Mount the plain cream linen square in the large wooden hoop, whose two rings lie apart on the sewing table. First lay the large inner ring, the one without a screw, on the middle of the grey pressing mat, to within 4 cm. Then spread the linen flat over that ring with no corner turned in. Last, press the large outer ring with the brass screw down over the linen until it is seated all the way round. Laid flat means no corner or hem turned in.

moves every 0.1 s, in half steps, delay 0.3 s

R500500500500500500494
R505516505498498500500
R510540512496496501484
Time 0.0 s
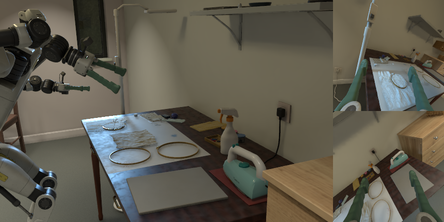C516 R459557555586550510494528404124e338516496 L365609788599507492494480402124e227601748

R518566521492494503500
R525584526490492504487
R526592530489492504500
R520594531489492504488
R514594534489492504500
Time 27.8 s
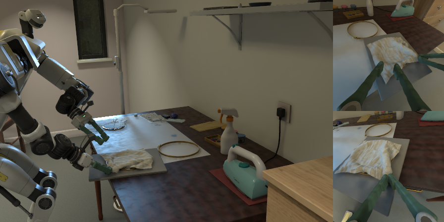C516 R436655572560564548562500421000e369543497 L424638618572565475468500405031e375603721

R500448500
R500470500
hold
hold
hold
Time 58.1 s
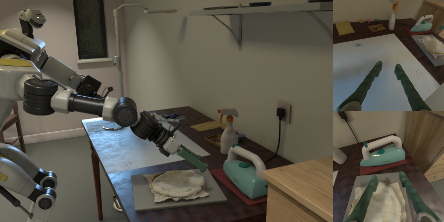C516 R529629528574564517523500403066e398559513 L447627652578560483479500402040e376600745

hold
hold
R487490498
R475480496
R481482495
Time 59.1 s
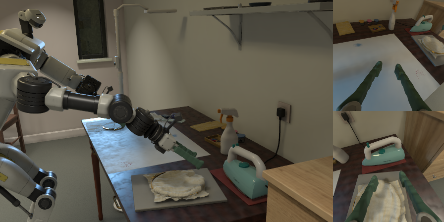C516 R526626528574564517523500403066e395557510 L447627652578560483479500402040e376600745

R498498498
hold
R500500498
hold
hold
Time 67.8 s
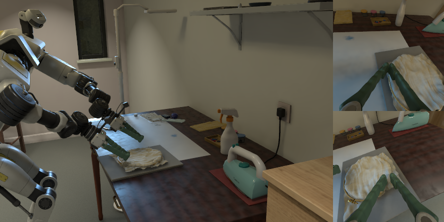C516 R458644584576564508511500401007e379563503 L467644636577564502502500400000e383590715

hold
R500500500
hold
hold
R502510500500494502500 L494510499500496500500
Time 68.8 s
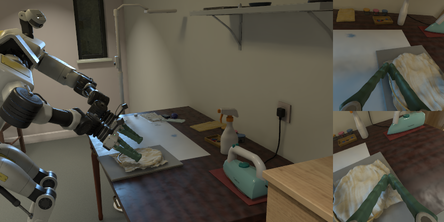C516 R468647582576565505506500400000e384567506 L465647636577564505506500400000e383591714

R502514500 L500516500
R498516500 L500516500
R498516500 L500514498
R500516500 L500516500
R500518500 L500520500
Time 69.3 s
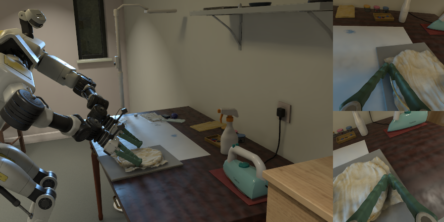C516 R468652582576564505507500400000e385569507 L465652636577564505507500400000e382592713

R500520500 L500522500
R500520500 L502520500
hold
hold
hold
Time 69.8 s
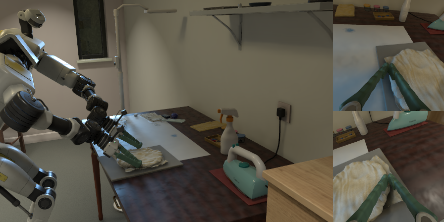C516 R468654582577563506507500400000e385571508 L464654636577563505507499400000e382592712

R500524500 L502526500
R500528500 L502530500
R502530500 L502530500
hold
hold
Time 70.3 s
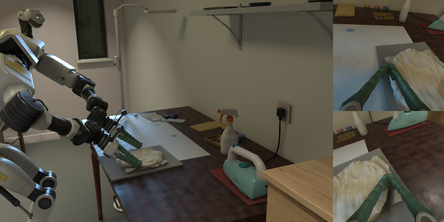C516 R468654582577563506507500400000e385571508 L464654636577563505507499400000e382592712

hold
R502534500 L502536500
R502540500 L502542500
hold
hold
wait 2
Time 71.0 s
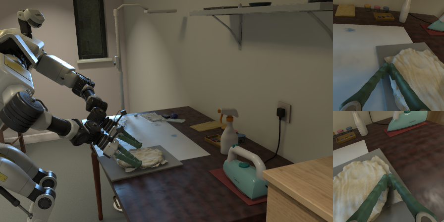C516 R468654582578563506507501400000e385571508 L464654636578563505507498400000e382592712

hold
L504542499
hold
R502542500 L504544499
R502546500 L504546499
R502548500 L504550499
R502550500 L504552499
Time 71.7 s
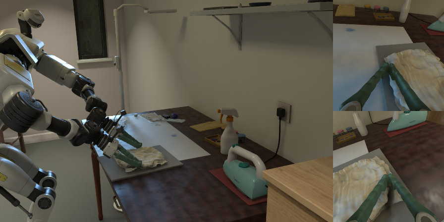C516 R468654582578562506507501400000e384572508 L464654636578562505507498400000e382592712

R502554500 L504554499
R502556500 L504558499
R502558500
L504558499
hold
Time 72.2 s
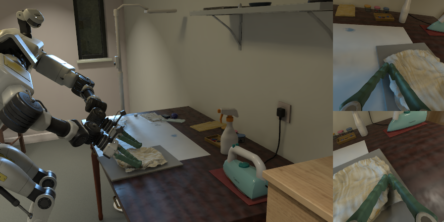C516 R468654582578562506506501400000e384572508 L464654636578562505508498400000e382592712

hold
hold
R498550500 L504552501
R498544500 L504544501
R498536500 L504538501
R498530500 L504530501
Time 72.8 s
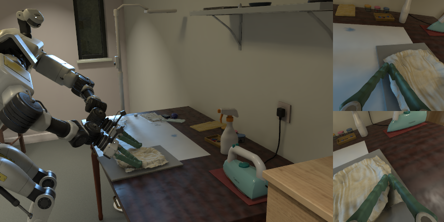C516 R469654582579561506506501400000e384572508 L464654636578562505508497400000e382592711

R498524500 L504524501
R498518500 L504518501
R498516500
hold
hold
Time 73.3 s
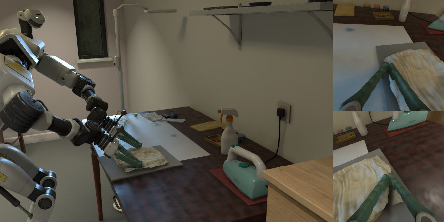C516 R469654582577563506507501400000e384571508 L464654636577563505507499400000e382592712

hold
R498512500 L504514501
R498508500 L504508501
R498504500 L504504501
R498498500 L502500502
R498492500 L502494502
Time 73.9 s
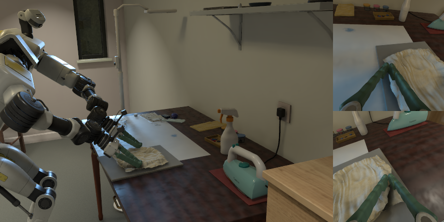C516 R469654582577563505507500400000e384571508 L464654636577564505507499400000e382592712

R500486500 L502486500
R500480500 L500480500
R500476500 L498478500
R500474500 L500474500
R500474500 L500474500
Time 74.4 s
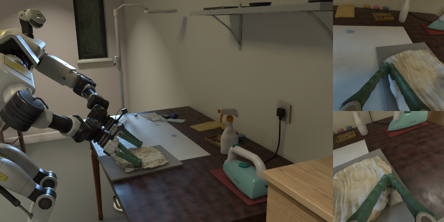C516 R468651582577564505507500400000e384569507 L465651636577564505507500400000e382592712

R500482500 L500482500
hold
hold
hold
hold
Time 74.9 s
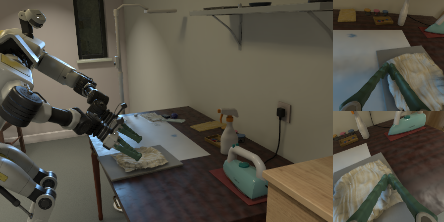C516 R468645582577564505507500400000e384565506 L465645636576564505507500400000e383591714

R500502500
R502504502
hold
R500502500
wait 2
R523500516500494500511 L490488514500506498510
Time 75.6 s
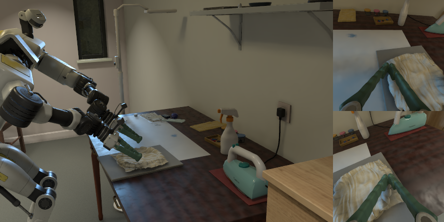C516 R469646582576564505507500400000e384566506 L465646636577564505507500400000e383591714

R549500536500488500529 L479472530500512498521
R570500553500484500500 L470458548500518498500
R580498561500480500538 L463450555499522496534
R584498563500478500500e550524542 L461448557499524496500
R584498563500478500527 L463450553499522496520e475524592
R582500561500480500500 L471460544501518496500
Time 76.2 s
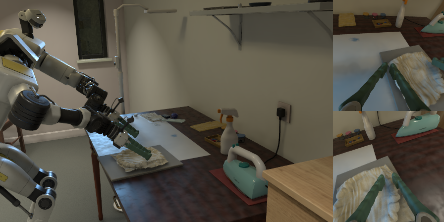C516 R478646589576564511515500401022e389570510 L460640642578563499498500400007e383593725

R575506556500482500511 L479470532502512498500
R551526538500486500500 L489484516500506498500
R525542518 L497496505500502500500
R507540505
R500530500500500500500 L500500498
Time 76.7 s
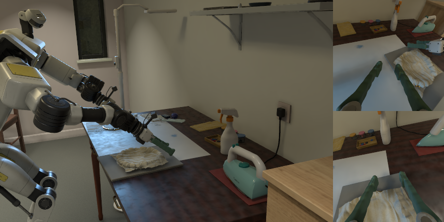C516 R502646607572564527535500406065e402577522 L451628655578560484480500402040e377598747

R498520498
R499518496
R508512486
R515512471
R528512449500502500500
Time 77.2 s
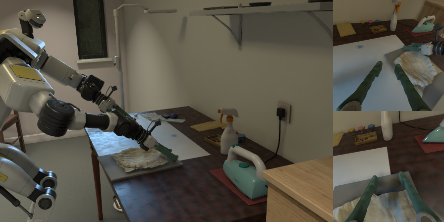C516 R503655608571564528536500407065e404582527 L451627655578560483479500402040e377599747

R533512433500504502500
R536512425498504502500
R536510425
R536510425
R537510422498502500500
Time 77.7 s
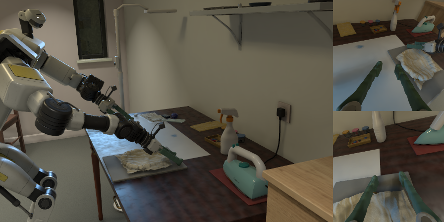C516 R509655598572564527535500406065e402580525 L451627655578560483479500402040e377599747

R537510422498504500500
R537510422
R538510424498504502500
R536510425
R534510427498502500500e511492506
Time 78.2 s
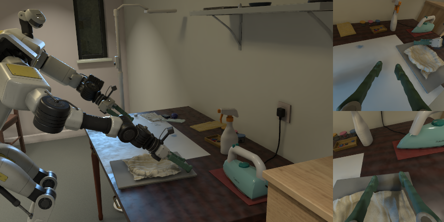C516 R519655580573564526533500406065e402578523 L451627655578560483479500402040e377599747

R536510425500504500500
R538510424
R536510427
R534510425498504500500
R534510427
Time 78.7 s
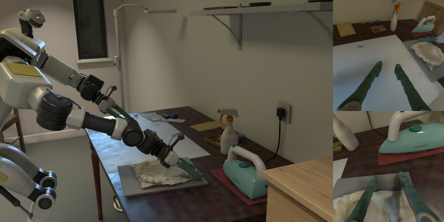C516 R529655561573564524531501405065e404576524 L451627655578560483479500402040e377598747

R536510425
R536512427498504502500
R530512438
R522510452
R512504465
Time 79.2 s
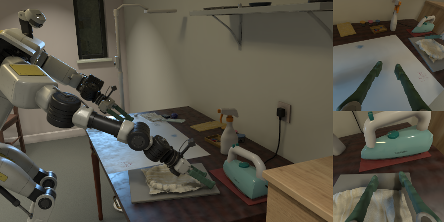C516 R538655543574563523530500404065e410576530 L451627655578560484479500402040e377598747

R507498481
R503498491
hold
hold
hold
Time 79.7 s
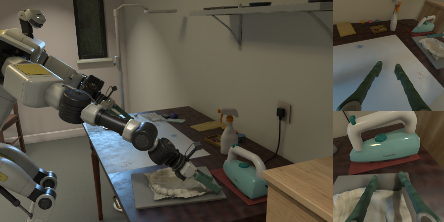C516 R542655535573564522528500404065e417575540 L451628655578560484479500402040e377598747

R499506496
R499514492
R496514489500496500500
R495512481500492500500e518504531
R493516471e516508534
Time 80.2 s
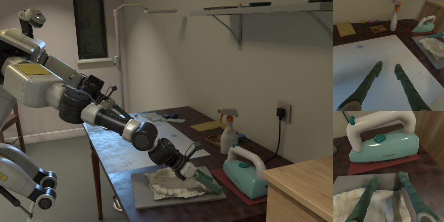C516 R542655535574564522528500404065e418575540 L451627655578560484479500402040e377598747

R491514469498494502500e517516540 L504502497
R491510481499494504500e512516532
Re503510516
R494502491e494488477
R495482495e482466440
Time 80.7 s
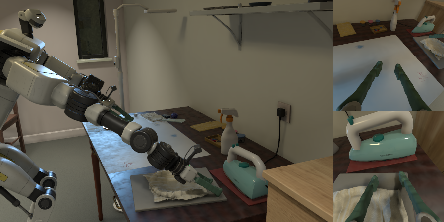C516 R541655531573563526534500406065e421577547 L451627655578560483479500402040e377598747

R495458497
R496434501500498500500
R486428498
R466430492
R451436486e432464414
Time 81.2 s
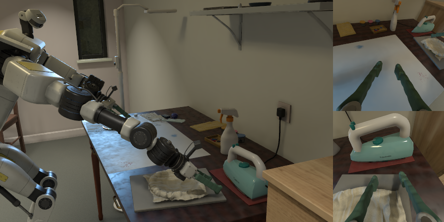C516 R541650530572564526534500406065e418572539 L451627655578560484479500402040e377599747

R442440484
R443446486
R453458488
R468474493
R485490496
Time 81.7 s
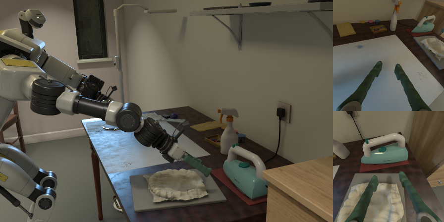C516 R530631526572564526534499406065e403560517 L451627655578560483479500402040e377599747

hold
R500502500
hold
R500500500
hold
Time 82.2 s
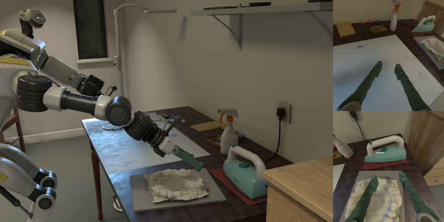C516 R524627525572564526534500406065e395556510 L451628655578560483479500402040e377599747

hold
hold
hold
hold
hold
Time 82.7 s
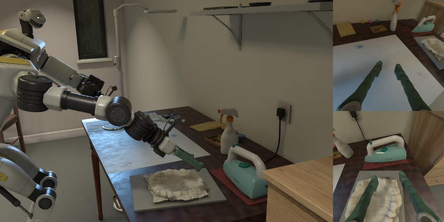C516 R524627525572564527535500406065e395556510 L451627655578560484479500402040e377599747

hold
hold
hold
hold
hold
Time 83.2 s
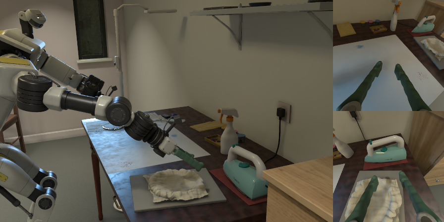C516 R524627525572564527535500406065e395556510 L451627655578560484479500402040e377599747

done
